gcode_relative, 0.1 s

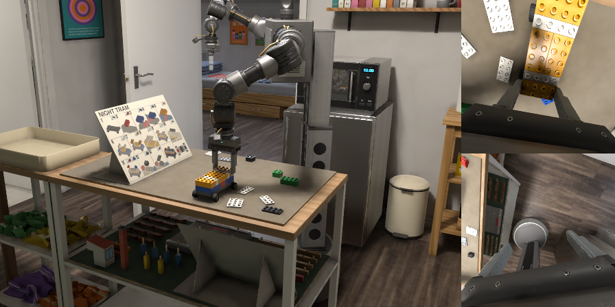R 403 -216 351, 0 0 -100, 0 -100 0, 110. L 350 642 83, 0 0 -100, 86 -50 0, 63. Base. Camera 376 2264 637, -3 -96 -29, -100 3 0

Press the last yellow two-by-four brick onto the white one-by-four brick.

T2 G91 G1 X-0.2 Y0.3 Z-3.1 A0.0 B0.0 C0.0 S52.6
